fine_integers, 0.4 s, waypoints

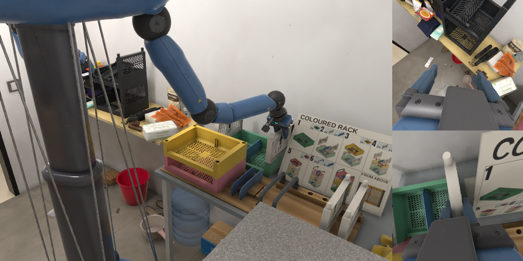R 472 -662 970, 42 -23 -88, -46 -89 1, 26. L 593 360 1172, 64 9 -77, 14 -99 0, 94. Base. Camera -851 -557 1624, 87 19 -45, 21 -98 0
47210,-66219,97047,28471,-6824,7226,2644,59258,35979,117173,-29021,-2024,-10575,9400,0,0,0

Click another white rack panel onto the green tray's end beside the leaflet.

47155,-66191,97361,28480,-6834,7232,35,59158,36143,117170,-29065,-2022,-10487,9400,12,16,6
